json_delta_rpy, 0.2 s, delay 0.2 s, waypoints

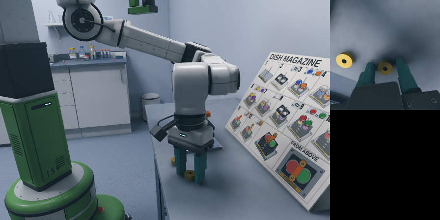R 728 -96 17, 0 0 -100, 98 -20 0, 44. Base. Camera 922 -524 333, -49 81 -31, 86 50 -4

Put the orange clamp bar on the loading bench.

{"arm": {"position": {"x": -3.3, "y": 8.4, "z": 28.5}, "rotation": {"roll": 0.2, "pitch": 0.4, "yaw": 0.0}}, "base": {"forward": 0.4, "left": -0.1, "turn_left": 0.0}}
